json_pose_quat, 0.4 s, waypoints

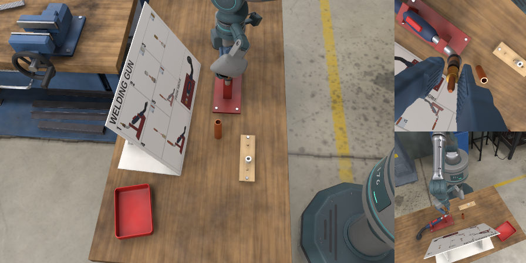R 639 -160 211, 0 1 -100, -41 91 1, 23. Base. Camera 568 440 928, 14 -47 -87, -98 -19 -6
{"arm": {"position": [0.639, -0.160, 0.211], "rotation": [0.001, 0.212, -0.977, -0.005], "gripper": 0.023}, "base": [0.000, 0.000, 0.000]}

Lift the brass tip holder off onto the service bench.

{"arm": {"position": [0.648, -0.160, 0.211], "rotation": [0.001, -0.232, -0.973, -0.003]}}
